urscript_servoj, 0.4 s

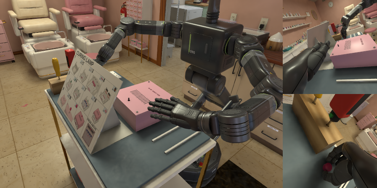R joints 98 47 -109 84 56 -80 103, 587 -376 30, 0 0 -100, 53 -85 0, 28, tips 15 25 124, 21 67 126, 4 69 126, -13 69 122, -27 72 109. L joints 79 47 -60 49 134 -88 -63, 566 294 148, -14 -50 -85, -38 82 -42, 30, tips 55 -104 74, 27 -144 97, 4 -154 102, -18 -145 98, -40 -122 85. Torso joints 243. Base. Camera 975 626 577, -52 -67 -53, -80 60 2
servoj([1.7143, 0.8256, -1.8959, 1.4748, 0.9818, -1.3956, 1.8001]) # right
rq_move(179) # right
set_thumb([0.015, 0.025, 0.124]) # right
set_index([0.021, 0.067, 0.126]) # right
set_middle([0.004, 0.069, 0.126]) # right
set_ring([-0.013, 0.069, 0.122]) # right
set_little([-0.027, 0.072, 0.109]) # right
servoj([1.3729, 0.8183, -1.0457, 0.8473, 2.3410, -1.5350, -1.0933]) # left
rq_move(175) # left
set_thumb([0.055, -0.104, 0.074]) # left
set_index([0.027, -0.144, 0.097]) # left
set_middle([0.004, -0.154, 0.102]) # left
set_ring([-0.018, -0.145, 0.098]) # left
set_little([-0.040, -0.122, 0.085]) # left
set_torso([0.243])
set_base([0.000, 0.000, 0.0000])

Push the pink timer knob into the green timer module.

rq_move(219) # right
set_thumb([0.015, 0.031, 0.124]) # right
set_index([0.021, 0.057, 0.126]) # right
set_middle([0.004, 0.059, 0.126]) # right
set_ring([-0.013, 0.061, 0.122]) # right
set_little([-0.028, 0.064, 0.109]) # right
set_thumb([0.055, -0.103, 0.074]) # left
set_index([0.027, -0.143, 0.097]) # left
set_ring([-0.018, -0.145, 0.097]) # left
